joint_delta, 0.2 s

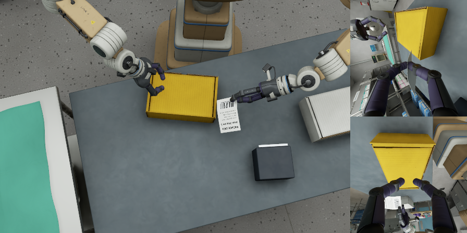R joints 100 36 -99 95 -63 23 -23, 418 -151 158, -5 46 -89, -100 3 7, 17, tips 0 -17 145, 0 17 146. L joints 68 47 -77 96 -35 17 56, 463 95 158, 20 -86 -48, -3 48 -88, 0, tips 0 4 144, 0 -7 146. Torso joints 513. Base. Camera 807 -81 1280, -24 -2 -97, -6 100 0

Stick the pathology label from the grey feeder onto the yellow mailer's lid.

R512473494475491491496498t500498501i500501501 L486457504550505427527500t500483490i500530481 B500500500
